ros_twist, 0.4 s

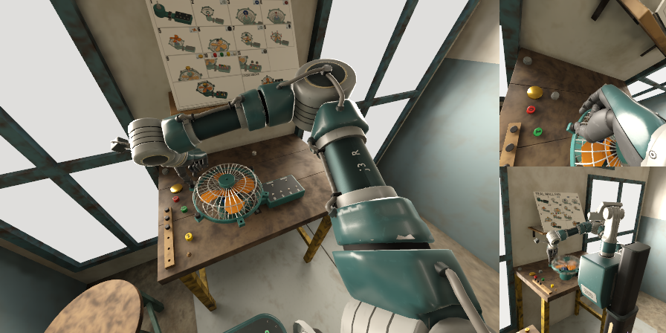R 480 11 136, 0 0 -100, 87 -50 0, 8, tips 14 31 124, 15 64 126, 7 43 74, -10 40 66, -21 39 60. Base. Head -21 43. Camera 67 -31 499, 71 -26 -66, -36 -93 -2

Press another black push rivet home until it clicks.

twist: {linear: {x: 0.004, y: -0.001, z: 0.035}, angular: {x: 0.00, y: 0.00, z: 0.00}}
gripper: {position: 0.010}
thumb: {thumb_x: 0.000, thumb_y: 0.000, thumb_z: 0.000}
index: {index_x: 0.000, index_y: 0.000, index_z: 0.000}
middle: {middle_x: 0.000, middle_y: 0.000, middle_z: 0.000}
ring: {ring_x: 0.000, ring_y: 0.000, ring_z: 0.000}
little: {little_x: 0.000, little_y: 0.000, little_z: 0.000}
cmd_vel: {linear: {x: 0.000, y: 0.000}, angular: {z: 0.000}}
head: {pan: 0.00, tilt: 0.00}
